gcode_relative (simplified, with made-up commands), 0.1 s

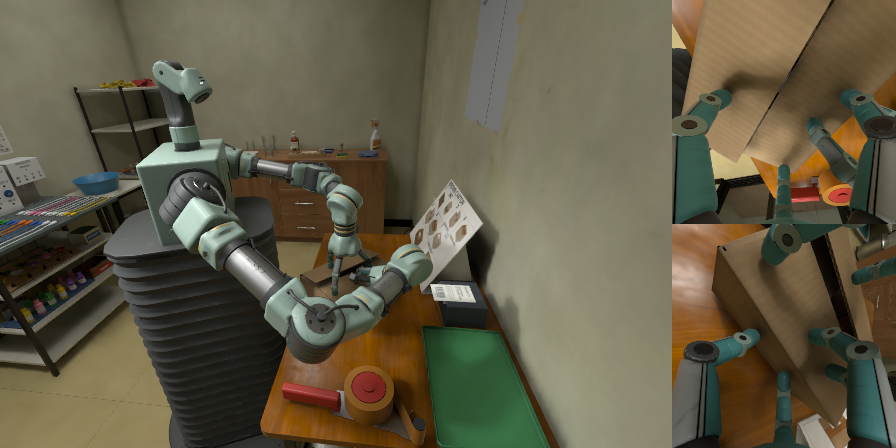R 437 -215 90, -24 61 -75, 66 67 33, 64, tips 0 -40 147, 35 19 147, -35 20 147. L 394 -161 125, -1 2 -100, 99 -15 -1, 133, tips 0 76 146, 63 -35 147, -65 -38 146. Base. Camera 182 -881 662, 23 87 -44, 96 -27 -3

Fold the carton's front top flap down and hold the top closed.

T1 G91 G1 X0.0 Y0.0 Z0.0 A0.0 B0.0 C0.0 S49.3
T2 G91 G1 X0.4 Y0.3 Z-1.9 A0.0 B0.0 C0.0 S116.8
